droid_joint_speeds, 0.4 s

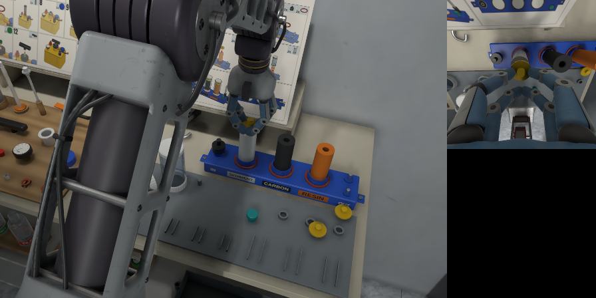R joints 2 36 86 0 58 88, 909 -23 174, 0 0 -100, 1 -100 0, 20, tips 19 -17 147, 18 19 147, -18 6 145, -18 -5 146. Torso joints 392. Camera 287 -162 748, 66 21 -72, 32 -95 2

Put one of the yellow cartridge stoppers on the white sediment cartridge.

[-0.01, 0.02, 0.00, -0.01, -0.02, -0.01, 0.96, 0.000, 0.000, 0.000, 0.000, 0.000, 0.000, 0.000, 0.000, 0.000, 0.000, 0.000, 0.000, 0.000]
